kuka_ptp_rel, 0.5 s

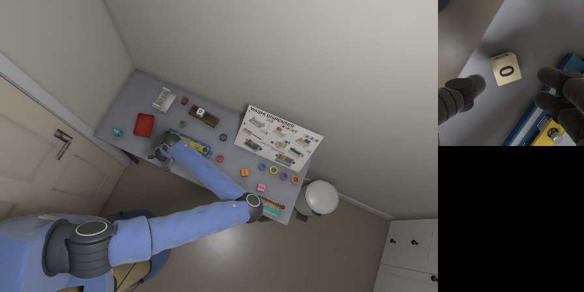R joints 29 64 -55 126 -72 -36 127, 517 -327 105, 18 11 -98, 97 13 20, 56, tips 0 -40 176, 15 38 178, -15 39 178. Torso joints 915. Base. Camera 139 -587 1593, 29 -2 -96, 4 -100 3

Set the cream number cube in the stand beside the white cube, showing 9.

PTP_REL {A1 8.15, A2 -3.66, A3 -6.19, A4 -2.95, A5 -8.60, A6 3.71, A7 -4.23}
GRIP(56.3)
